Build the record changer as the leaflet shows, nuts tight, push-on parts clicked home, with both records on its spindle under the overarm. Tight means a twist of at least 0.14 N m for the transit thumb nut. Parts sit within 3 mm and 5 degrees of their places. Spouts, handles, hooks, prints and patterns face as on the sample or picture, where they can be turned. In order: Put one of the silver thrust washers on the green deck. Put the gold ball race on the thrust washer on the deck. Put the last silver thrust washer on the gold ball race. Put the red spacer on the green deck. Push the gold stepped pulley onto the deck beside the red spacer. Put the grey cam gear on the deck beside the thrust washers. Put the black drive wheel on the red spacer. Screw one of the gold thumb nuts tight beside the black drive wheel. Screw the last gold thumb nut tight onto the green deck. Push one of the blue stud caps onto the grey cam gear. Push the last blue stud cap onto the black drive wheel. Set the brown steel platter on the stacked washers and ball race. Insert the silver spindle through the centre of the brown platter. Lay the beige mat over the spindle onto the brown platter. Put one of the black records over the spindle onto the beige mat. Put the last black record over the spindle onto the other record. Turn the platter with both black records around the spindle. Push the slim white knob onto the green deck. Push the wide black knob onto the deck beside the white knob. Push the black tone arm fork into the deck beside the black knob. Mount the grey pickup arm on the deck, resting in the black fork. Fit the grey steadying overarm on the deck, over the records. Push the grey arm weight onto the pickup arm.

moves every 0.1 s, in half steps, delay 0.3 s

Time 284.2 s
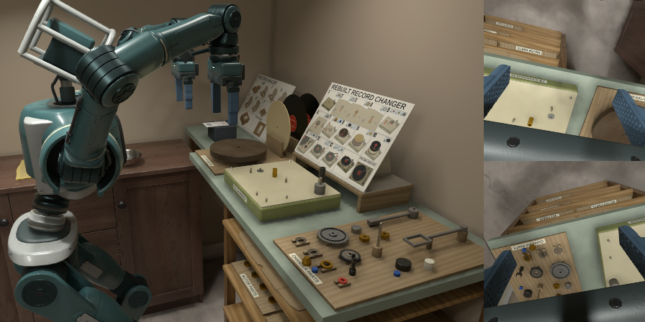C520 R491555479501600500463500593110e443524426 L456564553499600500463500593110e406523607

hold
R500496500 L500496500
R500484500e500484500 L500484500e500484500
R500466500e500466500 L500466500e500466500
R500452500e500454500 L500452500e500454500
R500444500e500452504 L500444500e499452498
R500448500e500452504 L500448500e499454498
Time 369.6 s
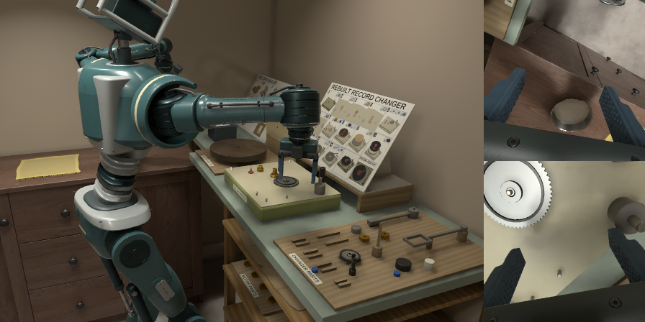C520 R544620538501600501597500474090e533546466 L424583638499600500421499439080e351544646

R540500385
R540500385
R538500386
R540500385
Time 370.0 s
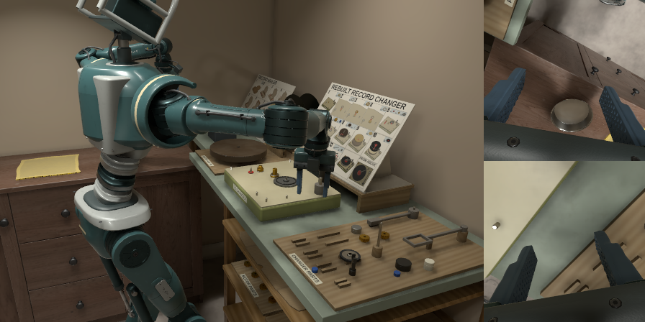C520 R554620511501600501597500474063e523551445 L423583638499600500421499439080e351544645

R540502385
R540504385
R537518393
R532542406
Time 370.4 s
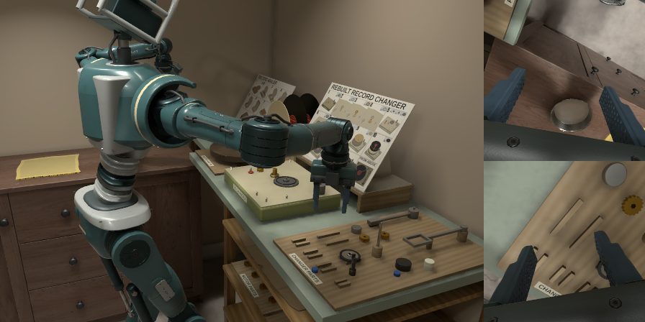C520 R562620486501600501597500474063e512555432 L423583638499600500421499439080e351544645

R522552434
R513544464
R504526490
R501512497500500500500
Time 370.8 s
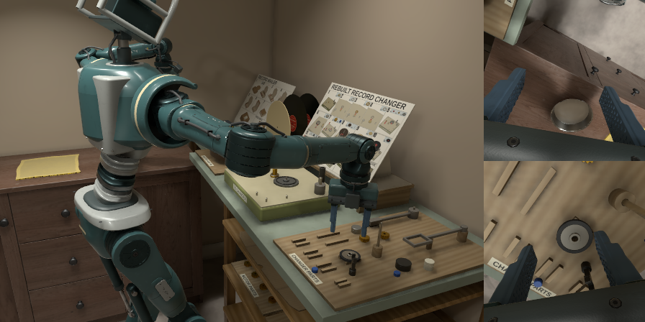C520 R568624467501600501597500474063e506558426 L423583638499600500421499439080e351544645

hold
hold
hold
hold
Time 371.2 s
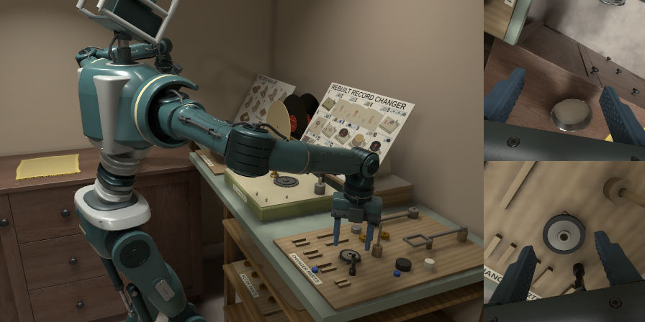C520 R570631462501600501597500474063e506558426 L423583638499600500421499439080e351544646

hold
R499500503
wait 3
R501512502
R501524502
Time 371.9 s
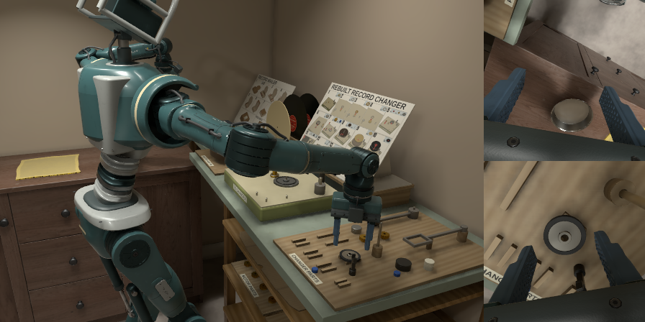C520 R570631462501600501597500474063e506558426 L423583638499600500421499439080e351544646

R500532500
R500530500
R500522500
R498514501
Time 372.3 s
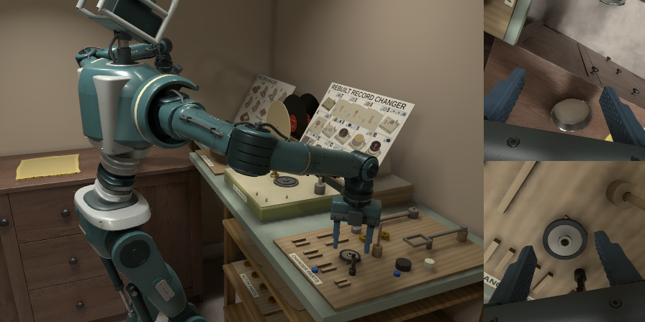C520 R570633463501600501597500474063e506558427 L423583638499600500421499439080e351544646

hold
hold
hold
R502500499500500500460
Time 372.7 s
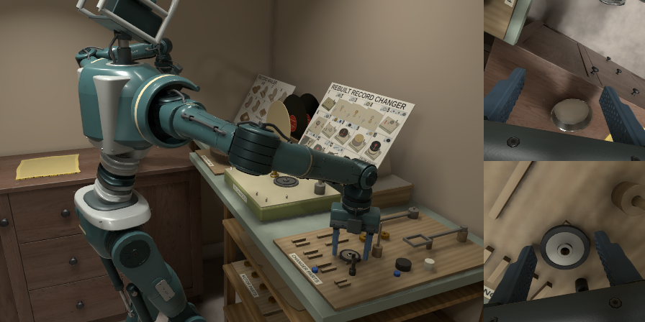C520 R570638463501600501597500474063e508558428 L424583638499600500421499439080e351544646

R502500499500500500460
R500500500500500500460
R500500500500500500460
R500500500500500500490
R500500500500500500490
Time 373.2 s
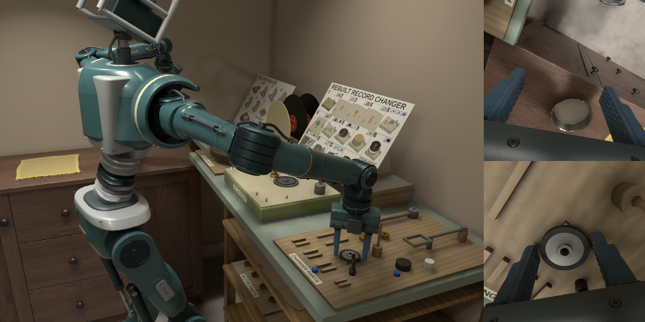C520 R570638463501600501597500474052e508558428 L423583638499600500421499439080e351544646

R500500500500500500490
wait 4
R495478509
R488454523
R476432545
R464426568500502500500
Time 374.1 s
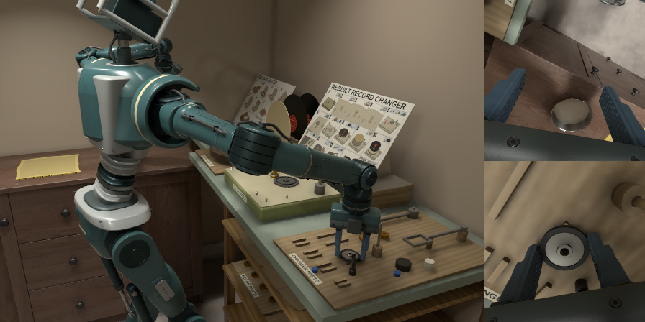C520 R570638463501600501597500474049e508558428 L423583638499600500421499439080e351544646

R452446588500504500500
R445474600
R441494608499504503500
R442500609
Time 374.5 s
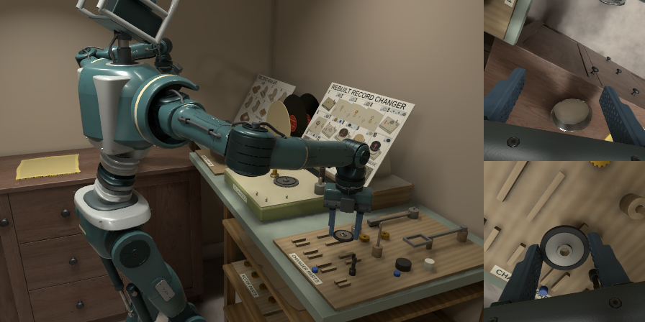C520 R565626471501600501596499474049e506557426 L423583638499600500421499439080e351544646

R441500608500504500500
R440500608502504499500e549486553 Le500502500
R440500610
R443498607501504502500
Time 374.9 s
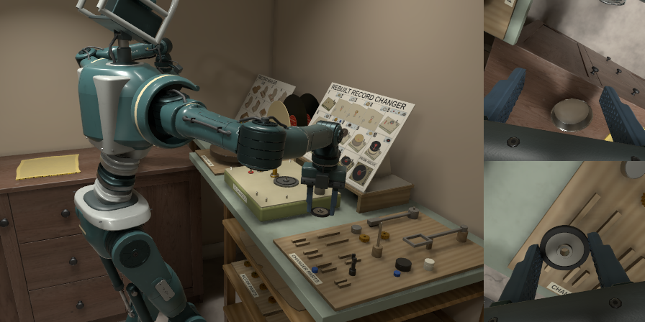C520 R554622493500600500596500471049e512556432 L424583638499600500421499439080e351544646

R440500608501504502500
R441496608500504500500
R441496608500504500500e546480604
R442496609502504499500
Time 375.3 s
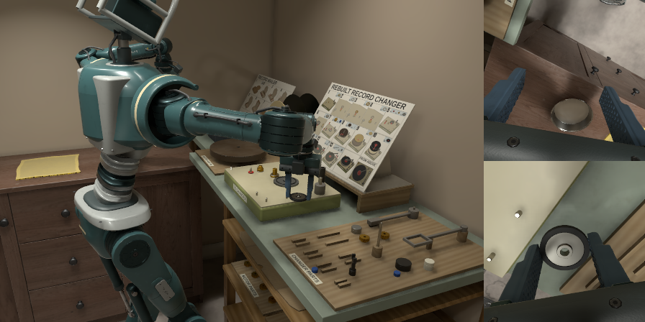C520 R541623516501600500595500469049e523553445 L423583638499600500421499439080e351544646

R442494609502504499500
R441494608501504502500
R441496608501504502500
R442496609500504500500
